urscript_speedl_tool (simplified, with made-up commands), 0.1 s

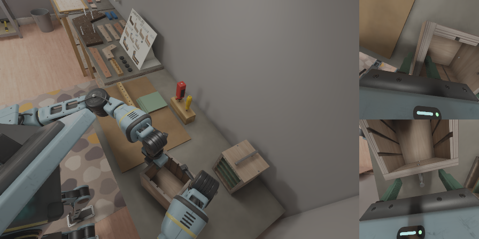R 118 793 214, -14 98 12, 65 0 76, 96. L -27 809 347, 0 100 2, 77 2 -64, 34. Base. Camera 944, 9 79 60, 99 -11 0

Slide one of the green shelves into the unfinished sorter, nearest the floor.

right: speedl(in_tool([0.002, 0.002, -0.095, 0.00, 0.00, 0.00]), a=5)
right: rq_move(33)
left: speedl(in_tool([0.000, -0.004, -0.152, 0.00, 0.00, 0.00]), a=5)
left: rq_move(177)
set_base([0.000, 0.000, 0.00])
